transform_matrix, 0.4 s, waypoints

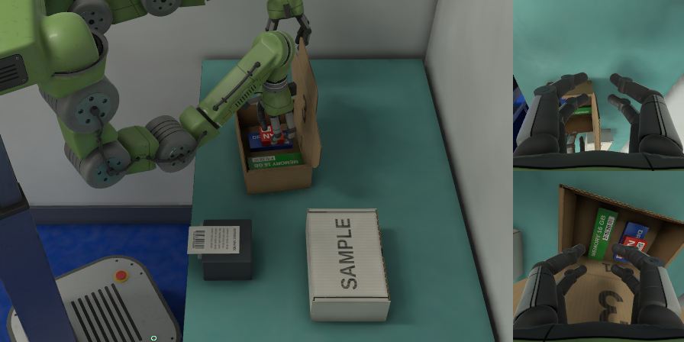R 540 -144 134, 4 -1 -100, 10 99 0, 37, tips 18 -26 147, 18 27 147, -18 28 146, -18 -27 147. L 712 77 184, 7 -18 -98, 92 -36 13, 31, tips 18 24 147, 18 -24 146, -18 -24 146, -18 23 146. Base. Camera -121 -1212 1355, 33 59 -74, 87 -49 0
right matrix: -0.994 0.104 0.042 0.540 0.104 0.995 -0.006 -0.144 -0.042 -0.002 -0.999 0.134; gripper: 0.037; thumb: 0.018 -0.026 0.147; index: 0.018 0.027 0.147; middle: -0.018 0.028 0.146; ring: -0.018 -0.027 0.147
left matrix: 0.379 0.923 0.066 0.712 0.915 -0.363 -0.178 0.077 -0.140 0.128 -0.982 0.184; gripper: 0.031; thumb: 0.018 0.024 0.147; index: 0.018 -0.024 0.146; middle: -0.018 -0.024 0.146; ring: -0.018 0.023 0.146
base: 0.000 0.000 0.000

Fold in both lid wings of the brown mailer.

right matrix: -0.960 -0.265 0.087 0.498 -0.267 0.964 -0.006 -0.253 -0.082 -0.029 -0.996 0.152; gripper: 0.029; thumb: 0.018 -0.024 0.146; index: 0.018 0.023 0.146; middle: -0.018 0.024 0.146; ring: -0.018 -0.023 0.146
left matrix: 0.379 0.923 0.067 0.712 0.915 -0.363 -0.178 0.076 -0.140 0.128 -0.982 0.184; gripper: 0.032; index: 0.018 -0.024 0.147; ring: -0.018 0.024 0.146
